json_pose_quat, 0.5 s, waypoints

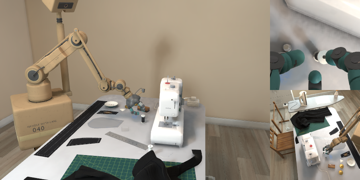R 393 574 86, 36 50 -79, 69 -71 -14, 36, tips 0 -29 118, 25 15 118, -24 14 119. Camera 1688 -200 732, -83 47 -32, 49 87 -1
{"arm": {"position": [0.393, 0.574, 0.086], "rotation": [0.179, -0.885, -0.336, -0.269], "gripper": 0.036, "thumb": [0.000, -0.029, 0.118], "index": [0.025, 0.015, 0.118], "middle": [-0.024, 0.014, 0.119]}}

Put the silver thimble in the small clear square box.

{"arm": {"position": [0.347, 0.595, 0.083], "rotation": [0.080, -0.796, -0.530, -0.281], "gripper": 0.035, "thumb": [0.000, -0.029, 0.119], "index": [0.025, 0.014, 0.119], "middle": [-0.025, 0.014, 0.119]}}
